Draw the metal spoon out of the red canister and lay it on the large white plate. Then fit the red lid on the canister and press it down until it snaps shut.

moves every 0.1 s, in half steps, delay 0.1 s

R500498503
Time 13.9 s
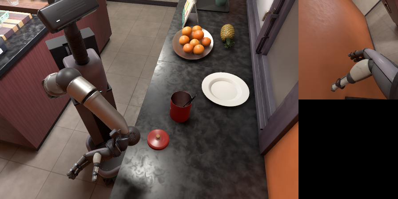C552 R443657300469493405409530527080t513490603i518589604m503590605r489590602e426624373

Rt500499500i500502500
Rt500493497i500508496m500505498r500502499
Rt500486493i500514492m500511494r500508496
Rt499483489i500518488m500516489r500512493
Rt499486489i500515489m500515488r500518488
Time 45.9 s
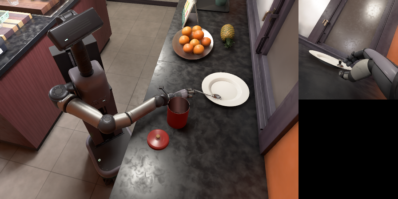C552 R552713431573555540565426483023t512521604i520557606m505557605r492533556e445698373

R448498504527496512500
R455498510536494517500
R464498516542494519500
R468498517546494521500
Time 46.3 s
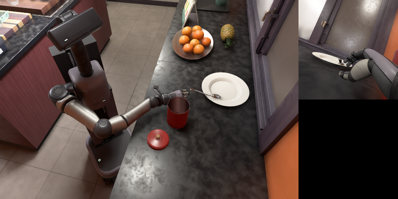C552 R544713431570554547569432476023t512521604i520557606m505557605r492533556e441698368

R468498520546494521500
R468498520546494521500e484530491
R468498520546492521500
R470498521546492521500
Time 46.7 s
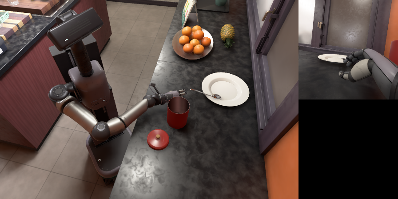C552 R539713435562548562577447464023t512521604i520557606m505557605r492533556e439700365

R468500520546494521500
R470500521548494522500
R468500520548494522500
R468500520546494521500
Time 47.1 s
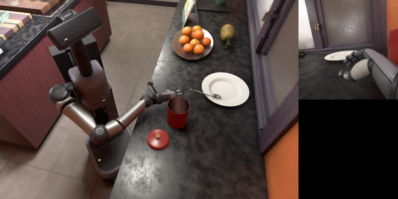C552 R534712438555538575583467456023t512521604i520557606m505557605r492533556e436705364

R468502520546494521500
R470500521546494521500
R471500520545494519500
R471500520542494519500
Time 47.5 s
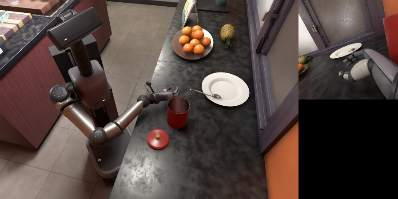C552 R529712441549524584587488453023t512521604i520557606m505557605r492533556e434710364

R477502517535494515500
R481500515527496512500
R489500509
hold
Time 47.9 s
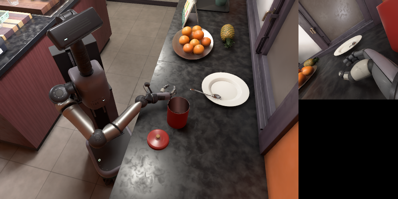C552 R525712444545511589589505455023t512521604i520557606m505557605r492533556e432715364

hold
R499500501501498501500
hold
hold
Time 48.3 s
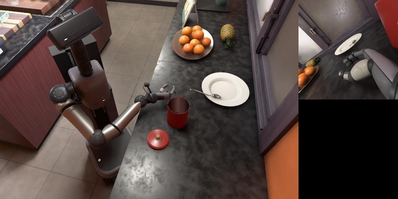C552 R524712445544508589589508455023t512521604i520557606m505557605r492533556e431716364

R500500500500500500500
Ri500501500
Rt513505500i501511501m500505501r500500501
Rt533520494i502530497m500518504r500499513
Rt542536481i502547487m499542500r497521540
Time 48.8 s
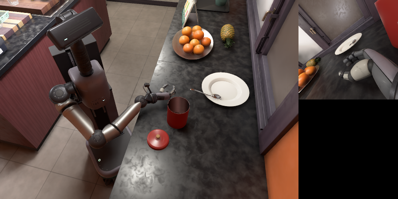C552 R524712445544508590589509456025t515522605i520560606m505558605r492533556e431716364

Rt530548468i501546479m498561482r494565539
Rt503550462i500530482m498550478r494583514
Rt492533474i500516488m499528481r497564489
Rt488517487i500507494
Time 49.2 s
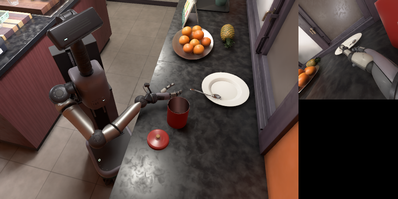C552 R524712445544508590589509456032t560570575i522612589m504619595r486589601e431716364

Rt493505498i500504496m500503496r500509492
Rt496502500m500502498r500505496
R500500503494500497500i500499500
R503500506488500495500t499501500r500503497
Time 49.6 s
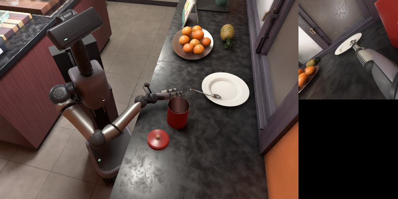C552 R524712445544508590589509456024t548587563i522618584m504628586r486619585e431716364

R506502508480500492500
R509504511471498490500i501504495e516480504
R512506514464498486500t498501500e520474505
R512508516460498485500t500500499
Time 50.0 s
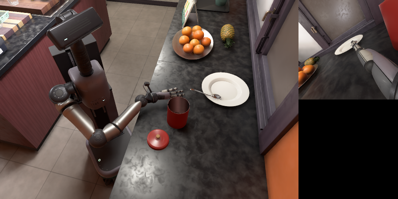C552 R525712446544514589589502455022t546587563i522616587m504629585r485622582e433714365

R514508518458498483500t501500500
R514508518457498482500
R514508518457498482500
R515506516458498483500
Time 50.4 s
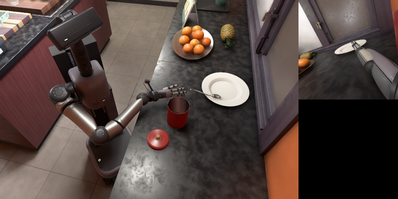C552 R527714448545529585589485458023t547587562i522618585m504629585r485622582e436709366

R516506512464498489500
R520508505470500491500
R523508499479500494500
R524510495484500496500
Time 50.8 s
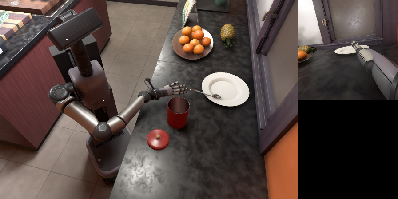C552 R530716450547542578588470463024t547587562i522618585m504629585r485622582e440703368

R527512492489498500500
R529512489493498505500
R532514486496498507500
R533514484498498509500
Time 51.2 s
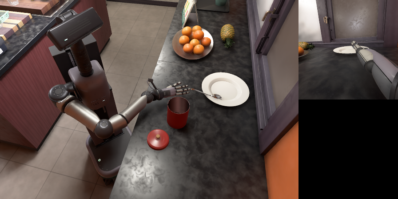C552 R534718448547547575588467466024t547587562i522618585m504629586r485622582e442700369

R532514483498496509500
R532514483498496509500
R533512482499496507500
R535512483497496506500e514484518
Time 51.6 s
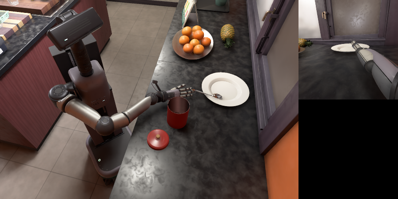C552 R539720446543550575590470468024t547587562i522618585m504629586r485622582e444696371

R535512480497496506500e509504517
R532510483497496506500e505520515
R522504488
hold
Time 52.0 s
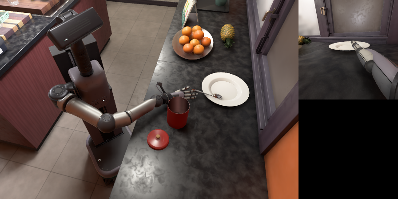C552 R544722443539553575592473471024t547587562i522618585m504629586r485622582e445695374

R504500498
hold
hold
hold
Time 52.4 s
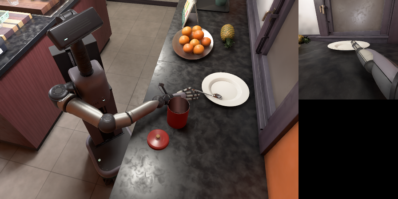C552 R545723442538553575592474471024t547587562i522618585m504629586r485622582e446697374

R490498496
R478498491
R463494487507502501500
R457490488514504502500
R456482498524508503500
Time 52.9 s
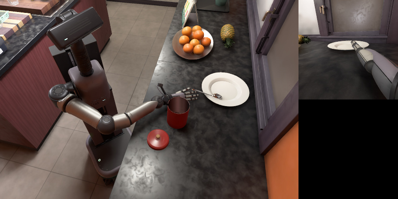C552 R543723441539553576592474471024t547587562i522618585m504629586r485622582e444698372

R462474509534512504500
R465470517541514505500
R468468520546516507500
R470466521547516508500e472588518
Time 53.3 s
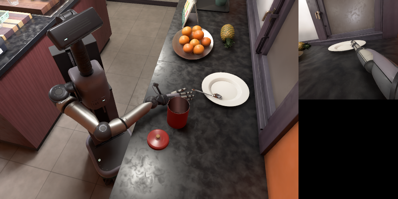C552 R537719442542542581591481463024t547587562i522618585m504629586r485622582e439706368

R470466521547516508500
R470466521547516508500
R471468520543514507500
R477474517537512504500
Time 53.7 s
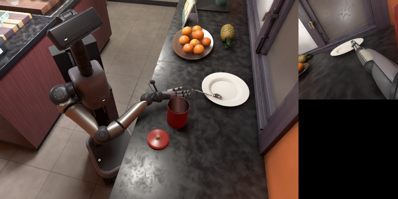C552 R533714445547523585588496452024t547587562i522618585m504629586r485622582e435719372

R482480514529510504500
R489488509
R493492505510504501500
hold
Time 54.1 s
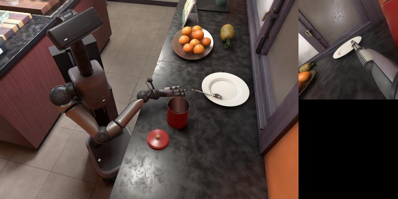C552 R530710447552510585585507447024t547587562i522618585m504629586r485622582e433727376

R499498501
hold
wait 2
Rt511493503i499501498m500499501
Rt524469514i498498501m500495503r501498502
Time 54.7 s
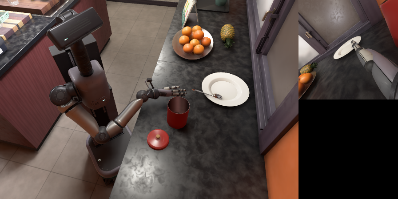C552 R529709448553508585584508447024t547587562i522618585m504629586r485622582e433728377

Rt518440528i497497502m500490504r502497502
Rt490417532i497494503m500486504r503492505
Rt452414516i498498500m500488501r503492504
Rt449438501
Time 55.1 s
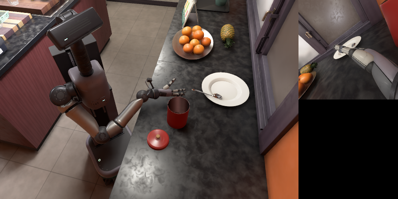C552 R529709448553508585584508447069t567533590i519613589m504618591r487618585e433728377

Rt462466491i499499500r501497501
Rt483485492
Rt497493495
Rt496497496
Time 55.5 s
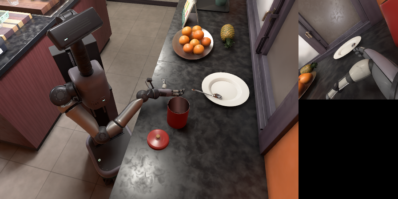C552 R529709448553508585584508447080t515471592i518611589m504611590r489611588e433728377

Re508478483
Rt497500499e514454467
Rt501500500e519432458
Rt501500500e521422457
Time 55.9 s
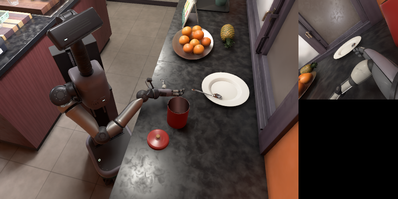C552 R529709448553508585584508447080t512469589i518610590m504611590r489611588e433726375

Re521418462
R501498499501500501500e521420471
R510490498510500501500e515448484
R518480498521498500500e510482501
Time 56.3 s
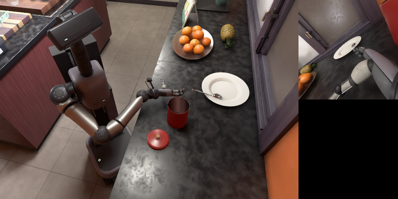C552 R529709448553508585584508447080t513469589i518610590m504611590r489611588e437714369

R530472497531498499500e506512517
R537468496537498498500
R542476493530496500500
R542488490518496501500
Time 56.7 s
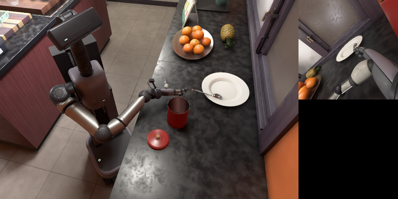C552 R533705447552496585585515449080t513469589i518610590m504611590r489611588e438713370

R541498488507494501500
R536504487501494501500
R535506486500494503500
R533508487499494504500
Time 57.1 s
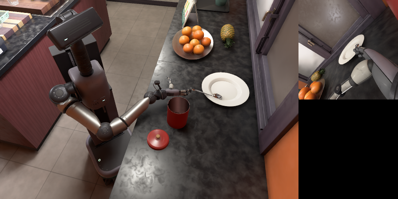C552 R539704446550490586586519453080t513469589i518610590m504611590r489611588e440712373

R533510487499494504500
R533510487499494504500
R532512486497494506500
R529510486497494506500
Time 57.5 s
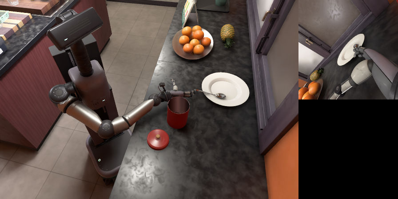C552 R545706444547491588587521456080t513469589i518610590m504611590r489611588e442708374

R521508489
hold
hold
hold
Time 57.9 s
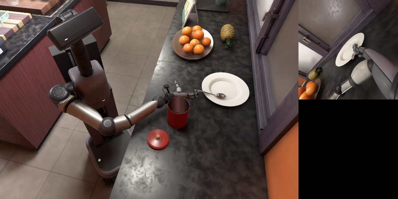C552 R548707442545493589588522458080t513469589i518610590m504611590r489611588e444705375

hold
R500498500
R500492500
R500480500e500482500
R499464501e500466500
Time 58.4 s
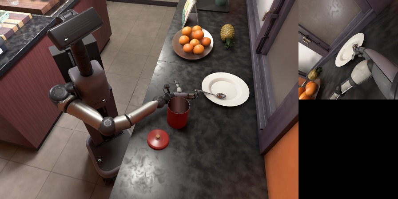C552 R549707442545494589588523458080t513469589i518610590m504611590r489611588e444704375

R499446501e500448500
R499434501e501436499
R499430501e501432499
R500430500e501432499
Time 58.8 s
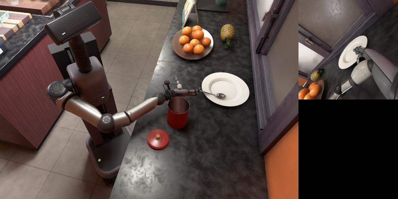C552 R549699442545494589588522458080t513469589i518610590m504611590r489611588e445697375

R500438500e500440500
R500442500e500442500
R499442501e500444500
R499442501e500444500
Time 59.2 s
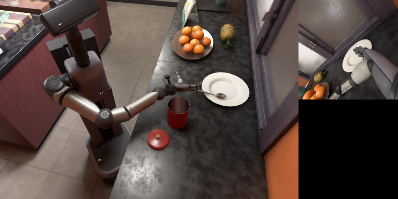C552 R549689442545494589588523458080t513469589i518610590m504611590r489611588e445687375

R499442501e500444500
R499444501e500444500
R500444500e500444500
R500446500e500446500
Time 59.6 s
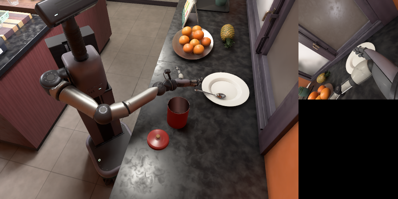C552 R549680442545494589588523458080t513469589i518610590m504611590r489611588e445679375

R500448500e500448500
R499450501e500452500
R497458500e499458501
R497470500e497470503
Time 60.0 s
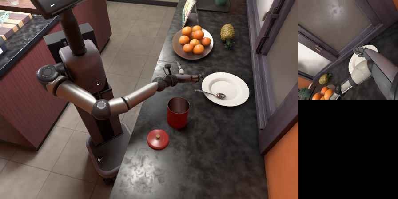C552 R549673442545494589588522458080t513469589i518610590m504611590r489611588e445671375

hold
hold
hold
hold
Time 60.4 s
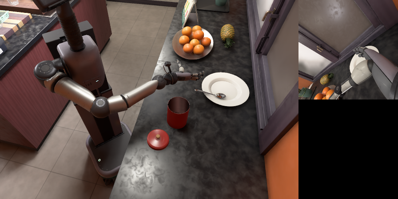C552 R548670442545494589588523458080t513469589i518610590m504611590r489611588e444667375

hold
Rt500501501i500499501m500499501
Rt500505505i501494506m500496504r500490505
Rt501511510i502485511m501489509r500457509
Rt500517512i502483511m501483512r501430488
Rt501515509i501484509m501487509r502438466
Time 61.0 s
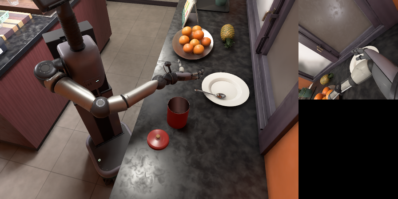C552 R548670442545494589588523458080t513476596i519601598m504604597r489583597e444667375

Rt500511505m501489506r502467461
Ri500496502
Rm500496502
Rr500499497
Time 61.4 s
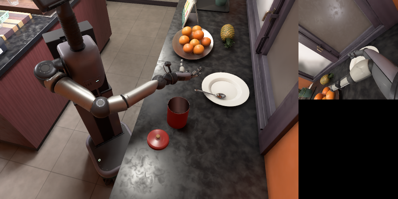C552 R548670442545494589588522458080t513489603i520589604m505591605r492534557e444667375

R494500492
R485502478496502502500t499502501i500498501m500499500r500500499
R470504456494506503500t499513501i500488501m500491500
R455506434490508505500t500516501i500486501m500488500
